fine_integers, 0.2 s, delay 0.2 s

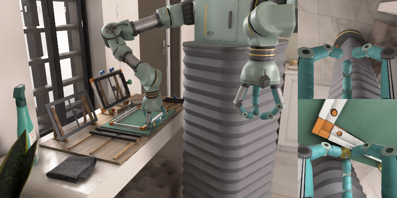R 274 -217 41, -20 -23 -95, -81 -50 29, 22, tips 0 -20 132, 16 8 132, -17 8 132. L 365 348 247, 0 0 -100, 93 -37 0, 19, tips 0 18 133, 15 -9 133, -15 -9 132. Base. Camera 989 731 504, -57 -77 -28, -80 60 -3
27373,-21655,4093,24907,-13681,-938,2228,0,-2032,13186,1647,768,13156,-1697,835,13193,36550,34799,24665,25986,17576,-23,1941,0,1783,13271,1519,-888,13273,-1508,-927,13241,0,0,0

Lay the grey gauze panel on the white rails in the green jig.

28229,-26679,9489,25935,-14079,-673,2364,0,-2032,13285,1764,1012,13273,-1684,925,13243,36570,34844,24646,25996,17584,-7,1962,0,1860,13270,1507,-915,13260,-1467,-954,13242,-1,-2,1
